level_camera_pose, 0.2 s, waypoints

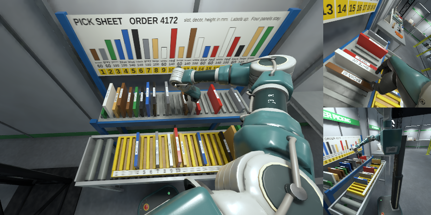R 177 547 486, -1 100 9, 100 1 4, 14, tips 15 26 124, 15 68 126, 7 43 74, -10 40 66, -21 39 59. Base. Head -26 52. Camera 1576, 0 79 61, 100 0 0
R544637372499600509600501504014t500500500i500500500m500500500r500500500l500500500 B500500500 E500500

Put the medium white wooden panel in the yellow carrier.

R548637381499599510600501504014i500499500m500500499r500499499 E501499
